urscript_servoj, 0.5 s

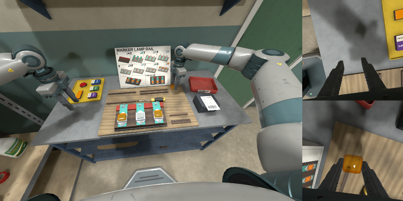R joints 91 37 -96 86 91 -84 130, 684 -241 79, 1 0 -100, -99 -16 -1, 47. L joints 87 64 -78 117 -88 98 -38, 517 368 148, 0 0 -100, 100 -1 0, 45. Torso joints 629. Base. Camera 133 -8 571, 65 -7 -76, -11 -99 0
servoj([1.5963, 0.6449, -1.6803, 1.4956, 1.5908, -1.4710, 2.2606]) # right
rq_move(162) # right
servoj([1.5141, 1.1246, -1.3694, 2.0420, -1.5295, 1.7126, -0.6584]) # left
rq_move(166) # left
set_torso([0.629])
set_base([0.000, 0.000, 0.0000])

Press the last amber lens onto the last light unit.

servoj([1.6466, 0.6011, -1.6490, 1.7541, 1.6205, -1.5225, 2.1181]) # right
rq_move(182) # right
servoj([1.5113, 1.1247, -1.3706, 2.0418, -1.5324, 1.7095, -0.6591]) # left
set_torso([0.631])
set_base([0.000, 0.000, -0.0003])
